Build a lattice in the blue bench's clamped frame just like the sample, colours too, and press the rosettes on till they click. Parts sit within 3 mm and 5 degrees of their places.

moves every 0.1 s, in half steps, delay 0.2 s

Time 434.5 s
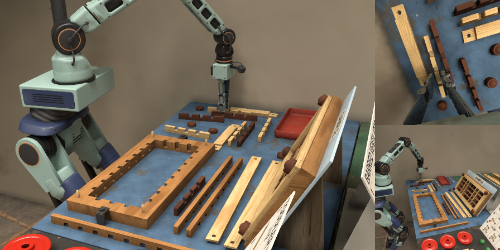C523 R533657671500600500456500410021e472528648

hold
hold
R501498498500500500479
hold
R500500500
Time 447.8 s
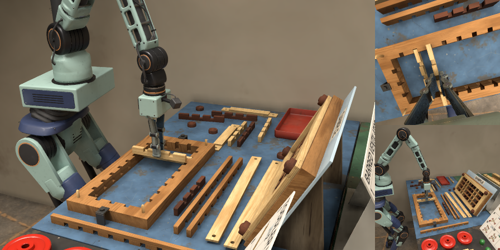C523 R472648559500600500458500409011e439501586

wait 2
R500504500
R500506500
R500508500
R500506500
R500506500
R500504500
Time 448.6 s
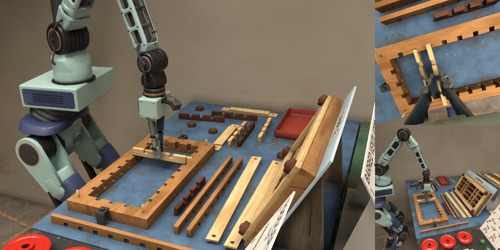C523 R472650559500600500458500409011e439502586

R502504501
R502504501
R500504500
R499504497
R498504499
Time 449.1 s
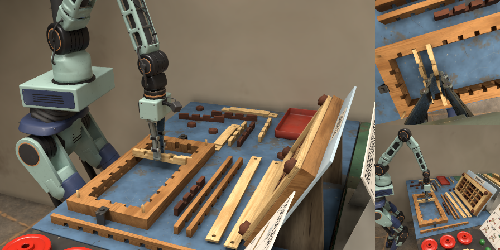C523 R472651559500600500458500409011e440503585

R500508500
R499514502
R500518500
R500518500
R500514500
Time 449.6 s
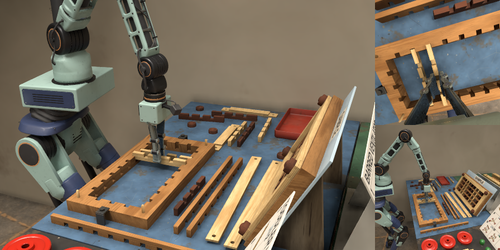C523 R472654559500600500458500409011e442505583

R500510500
hold
hold
R500506500500500500511
hold
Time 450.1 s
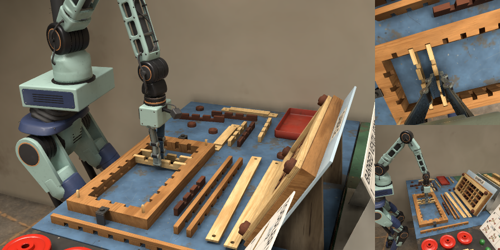C523 R472656560500600500458500409011e443506583

hold
hold
R501490498
R501480498
R502460505
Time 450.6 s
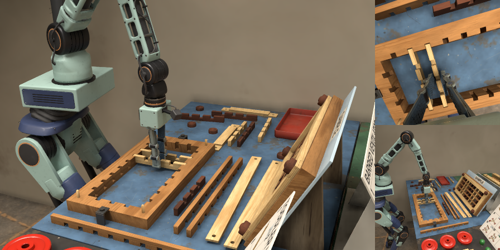C523 R472656559500600500458500409022e443506583

R505436516
R515436537499498502500
R526460568499496502500
R534482590502496501500
R537494598502496501500
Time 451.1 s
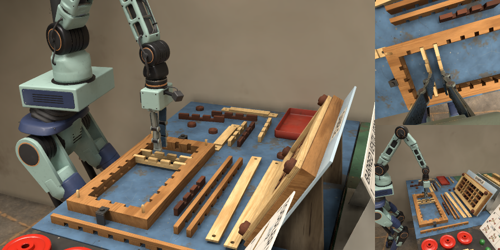C523 R475643568500600499459499409022e438498594

R538500601500496500500
R538500601500496500500
R538500601
R537500598503496499500
R538500596
